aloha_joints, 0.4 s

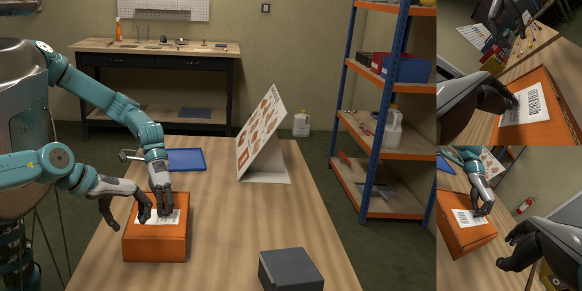R joints 63 78 -73 133 41 -43 46, 444 -245 162, 18 9 -98, 88 42 20, 40, tips 15 19 124, 21 74 126, 4 74 125. L joints 60 17 -73 90 53 -42 3, 494 -81 85, 11 -22 -97, -43 87 -25, 0, tips 14 -53 120, 22 -46 124, 3 -49 124. Torso joints 317. Base. Camera 637 -997 657, 0 93 -38, 100 2 4
[1.049, 0.302, -1.268, 1.564, 0.921, -0.742, 0.050, 0.00, 0.014, -0.053, 0.120, 0.022, -0.046, 0.124, 0.003, -0.049, 0.124, 1.106, 1.360, -1.280, 2.320, 0.718, -0.750, 0.801, 0.42, 0.015, 0.019, 0.124, 0.021, 0.074, 0.126, 0.004, 0.074, 0.125, 0.317, 0.000, 0.000, 0.000]

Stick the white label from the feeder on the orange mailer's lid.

[1.046, 0.320, -1.256, 1.647, 0.880, -0.795, 0.114, 0.00, 0.013, -0.043, 0.121, 0.023, -0.049, 0.125, 0.004, -0.049, 0.124, 1.106, 1.359, -1.280, 2.318, 0.719, -0.749, 0.800, 0.42, 0.015, 0.019, 0.125, 0.021, 0.074, 0.126, 0.004, 0.074, 0.125, 0.317, 0.000, 0.000, 0.000]
